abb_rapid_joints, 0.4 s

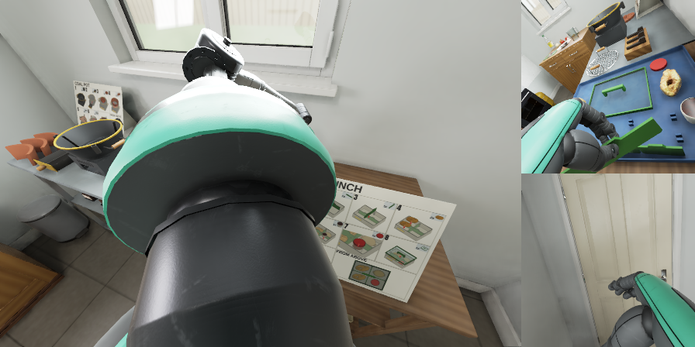R joints -11 124 37 137 53 -59 143, 472 -161 1376, 67 44 -60, 69 -65 30, 96, tips 15 -12 123, 21 106 124, 4 106 125, -13 107 122, -28 104 102. L joints 25 104 -61 90 -92 94 -14, 147 654 1006, -8 10 -99, 99 -10 -9, 0, tips 15 -40 125, 24 -55 125, 6 -55 125, -10 -42 56, -22 -42 51. Torso joints 397. Base. Head 79 44. Camera 21 81 1460, 13 71 -70, 98 -19 -1
T_ROB_R: MoveAbsJ [-11.3,124.2,37.2,137.0,52.6,-59.3,143.2], vmax, fine, tool0;
T_ROB_R: g_MoveTo 96.0;
T_ROB_R: Set_thumb [14.9,-12.0,123.1];
T_ROB_R: Set_index [21.1,105.6,124.2];
T_ROB_R: Set_middle [3.9,106.3,125.3];
T_ROB_R: Set_ring [-12.5,106.7,121.6];
T_ROB_R: Set_little [-28.1,104.3,102.2];
T_ROB_L: MoveAbsJ [25.3,104.1,-61.2,90.2,-92.4,94.1,-14.0], vmax, fine, tool0;
T_ROB_L: g_MoveTo 0.0;
T_ROB_L: Set_thumb [15.5,-40.1,124.5];
T_ROB_L: Set_index [24.1,-54.9,125.3];
T_ROB_L: Set_middle [6.4,-55.0,125.5];
T_ROB_L: Set_ring [-10.0,-42.2,56.1];
T_ROB_L: Set_little [-21.8,-41.8,51.3];
Set_torso [397.2];
Set_base [0.0,0.0,0.0];
Set_head [78.9,44.0];

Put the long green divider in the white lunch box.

T_ROB_L: MoveAbsJ [27.1,98.9,-57.9,84.2,-83.2,101.6,-1.1], vmax, fine, tool0;
T_ROB_L: Set_thumb [16.4,-49.9,121.3];
T_ROB_L: Set_index [23.1,-50.9,123.9];
T_ROB_L: Set_middle [6.0,-51.1,123.4];
T_ROB_L: Set_ring [-10.5,-41.7,56.6];
T_ROB_L: Set_little [-21.4,-41.4,51.5];
Set_base [0.1,0.0,0.0];
